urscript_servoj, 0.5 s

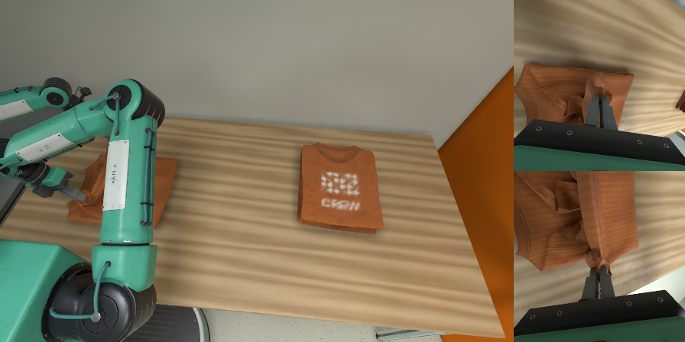R joints 112 -4 -103 107 -67 92 104, 370 60 155, 0 -39 -92, 2 -92 39, 5. L joints 90 34 -87 96 102 -72 -120, 610 55 156, 0 -40 -92, 0 -92 40, 4. Torso joints 565. Base. Camera 21 -506 884, 56 4 -83, 9 -100 1
servoj([1.9482, -0.0694, -1.8018, 1.8743, -1.1715, 1.6134, 1.8166]) # right
rq_move(244) # right
servoj([1.5742, 0.5862, -1.5137, 1.6698, 1.7735, -1.2625, -2.0859]) # left
rq_move(246) # left
set_torso([0.565])
set_base([0.000, 0.000, 0.0000])

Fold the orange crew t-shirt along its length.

servoj([1.8566, -0.2495, -1.9115, 1.7068, -1.2017, 1.6317, 1.8171]) # right
rq_move(255) # right
servoj([1.4386, 0.7023, -1.5131, 1.6896, 1.7780, -1.1195, -2.2353]) # left
rq_move(255) # left
set_torso([0.564])
set_base([0.000, 0.000, 0.0001])
